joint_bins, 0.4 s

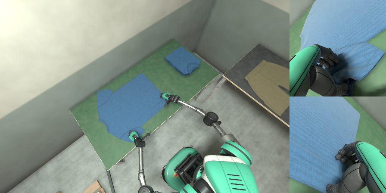R joints 76 26 -63 50 49 -51 24, 744 -233 17, 5 0 -100, 100 0 5, 61, tips 14 9 124, 21 84 125, 4 86 125, -13 84 122, -28 86 109. L joints 78 47 -80 85 48 -55 47, 647 230 16, 3 1 -100, -100 0 -3, 52, tips 14 -17 125, 21 -83 126, 4 -85 125, -13 -87 122, -27 -88 109. Torso joints 211. Base. Camera 400 253 1366, 34 -24 -91, -64 -76 -4

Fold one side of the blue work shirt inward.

128 129 128 130 127 128 129 30 129 146 125 128 115 126 128 118 127 128 120 128 128 119 128 128 128 128 128 128 128 128 143 128 138 128 128 126 128 128 128 128 128 128 128 128 128 128 128 128 128 128
